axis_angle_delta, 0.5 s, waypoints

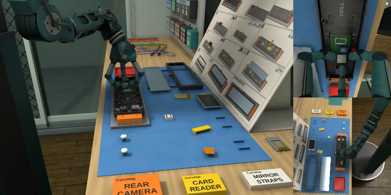R 167 335 32, 1 -1 -100, -100 -4 -1, 34, tips 0 -27 137, 23 13 137, -19 11 135. Base. Camera 594 -423 370, -37 83 -41, 92 40 -2

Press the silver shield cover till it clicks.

position: -0.1 0.0 0.7; rotation: -0.71 -0.70 0.01 0.1; gripper: 3.5; thumb: 0.0 0.1 0.0; index: 0.0 0.0 0.0; middle: -0.2 0.1 0.1
base: 0.0 0.0 0.0
